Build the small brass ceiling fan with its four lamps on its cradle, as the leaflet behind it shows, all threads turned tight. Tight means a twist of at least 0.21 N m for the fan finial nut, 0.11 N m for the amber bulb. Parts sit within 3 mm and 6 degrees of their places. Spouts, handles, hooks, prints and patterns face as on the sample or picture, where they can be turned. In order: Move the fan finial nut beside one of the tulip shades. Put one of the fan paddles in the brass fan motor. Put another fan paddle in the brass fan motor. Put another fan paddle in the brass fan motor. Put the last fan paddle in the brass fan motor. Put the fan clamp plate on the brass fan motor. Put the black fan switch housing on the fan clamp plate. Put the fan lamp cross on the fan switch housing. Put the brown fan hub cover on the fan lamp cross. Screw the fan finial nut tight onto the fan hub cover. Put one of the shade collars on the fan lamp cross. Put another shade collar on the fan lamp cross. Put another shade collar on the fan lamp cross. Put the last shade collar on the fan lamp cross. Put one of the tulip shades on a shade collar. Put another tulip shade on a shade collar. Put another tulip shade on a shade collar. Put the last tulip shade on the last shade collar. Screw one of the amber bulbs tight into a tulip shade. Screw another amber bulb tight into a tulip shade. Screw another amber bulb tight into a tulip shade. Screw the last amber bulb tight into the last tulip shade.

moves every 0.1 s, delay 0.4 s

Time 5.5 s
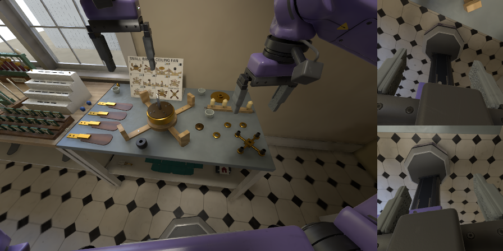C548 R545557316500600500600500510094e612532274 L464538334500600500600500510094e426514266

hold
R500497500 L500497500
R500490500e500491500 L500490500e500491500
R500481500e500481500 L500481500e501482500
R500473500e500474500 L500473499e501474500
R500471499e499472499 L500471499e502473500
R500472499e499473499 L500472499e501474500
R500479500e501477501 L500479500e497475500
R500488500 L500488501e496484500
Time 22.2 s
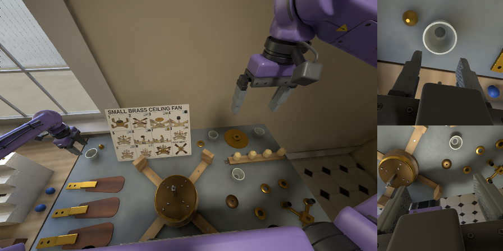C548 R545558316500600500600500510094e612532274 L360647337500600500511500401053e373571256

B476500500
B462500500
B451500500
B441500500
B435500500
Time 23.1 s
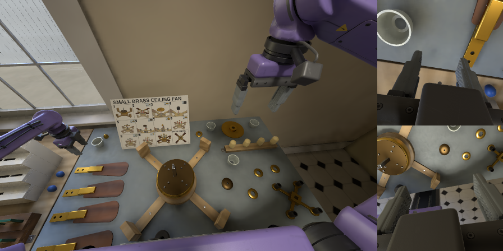C548 R545557316500600500600500510094e612532278 L360647337500600500511500401053e373571260

B447500501
B457500501
B469500501
B482500500
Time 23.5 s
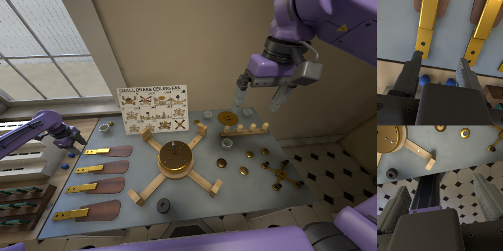C548 R545557316500600500600500510094e612532278 L360646337500600500511500401053e373571260

hold
hold
hold
hold
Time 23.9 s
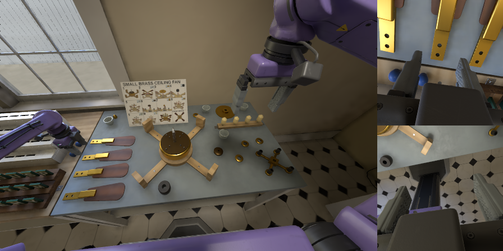C548 R545557316500600500600500510094e612532277 L360646337500600500511500401053e373571258

hold
hold
hold
hold
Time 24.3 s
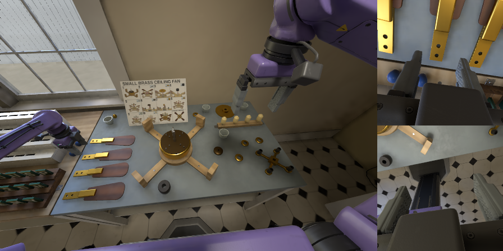C548 R545558316500600500600500510094e612532274 L360647336500600500511500401053e373571256

L503503501
L507507501
L515513502
L521519503
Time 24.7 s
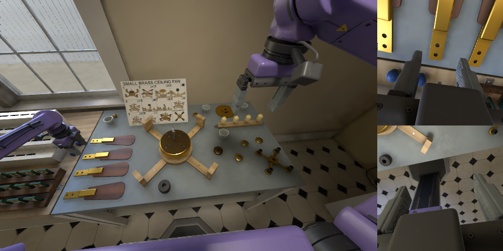C548 R545557316500600500600500510094e612532275 L360646337500600500511500401053e373571257

L525523504
L526526505
L525527504
L522528504
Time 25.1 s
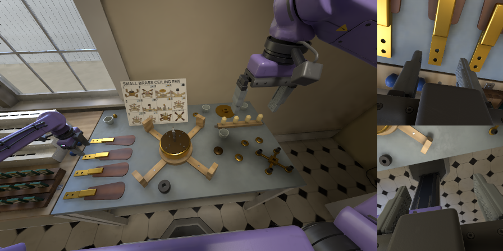C548 R545557316500600500600500510094e612532275 L362649337500600500512500401053e373571257

L517527502
L510524502
L504518501
L501511500
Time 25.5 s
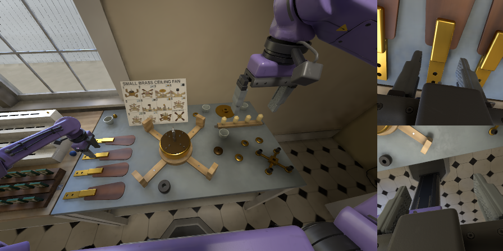C548 R545557316500600500600500510094e612532274 L371659339500600500511500401053e375573260

hold
L501501500500500500460
L501500500500500500460
L500500500500500500460
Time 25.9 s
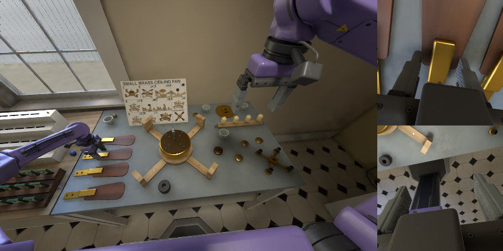C548 R545557316500600500600500510094e612532274 L375667339500600500511500401053e376575264

L500500500500500500490
L500499500500500500490
L500493500500500500490
L502486500500498500500
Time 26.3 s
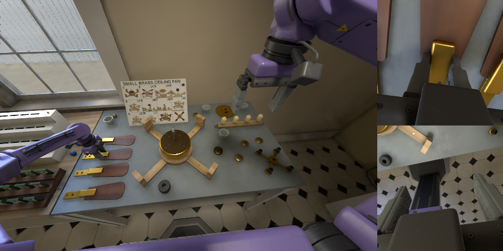C548 R545557316500600500600500510094e612532275 L375667339500600500511500401030e377575264

L509474501500493500500e496493492
L518467501500486500500
L529464502500478500500
L537466502500471500500
L542468503500467499500
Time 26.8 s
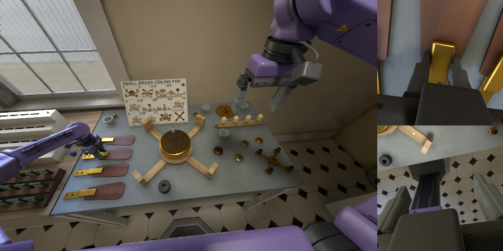C548 R545557316500600500600500510094e612532274 L375666339500600500512500401030e377574264

L544469503500465499500
L544469503499465499500
L545469503499464500500e509481510
L545471503499464500500e511481512
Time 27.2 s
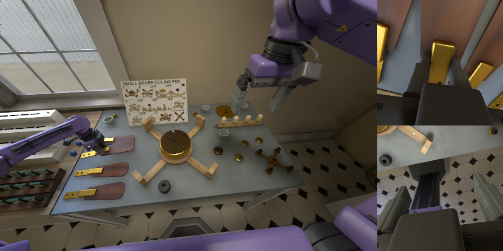C548 R545558316500600500600500510094e612532275 L384654340500600500535500406030e376570262

L545474503500464499500e512482513
L545481503500465499500e514482514
L545487503500465499500e516483516
L545492503500465500500e518485518
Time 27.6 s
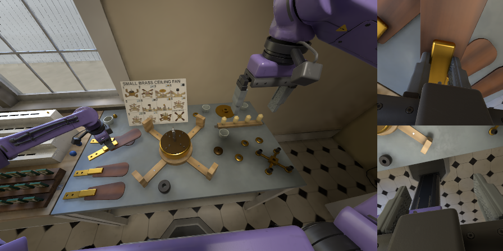C548 R545558316500600500600500510094e612532274 L397645341500600500567500425030e378563264

L544494503500465500500e521483519
L545495503500465499500e523483519
L544495503500465499500e525483519
L544495503500464499500e526484518
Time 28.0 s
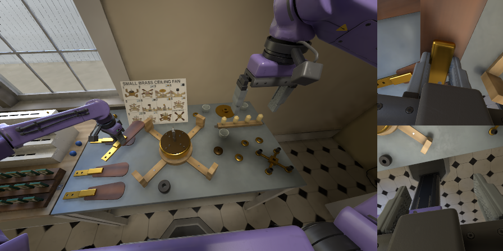C548 R545557316500600500600500510094e612532274 L415636343500600500594500466030e383557269

L544495503500464500500e529484518
L544496503500465500500
L544495503500465500500
L544495503500466500500
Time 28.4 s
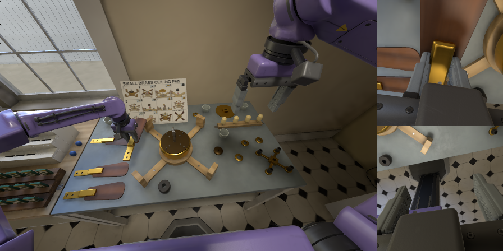C548 R545557316500600500600500510094e612532274 L429634344500600500600500503030e391551276

L541495502500467500500e532487513
L533496502501474500500
L523497501501482499500
L512499501501490499500
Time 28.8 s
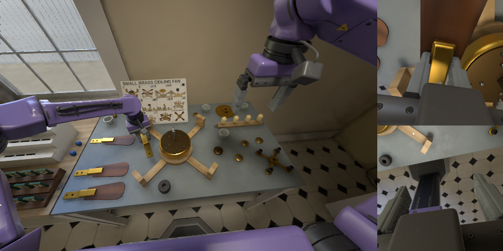C548 R545557316500600500600500510094e612532274 L446633346500600500587500550030e402545283

hold
L501499500500499500500
L500499500
hold
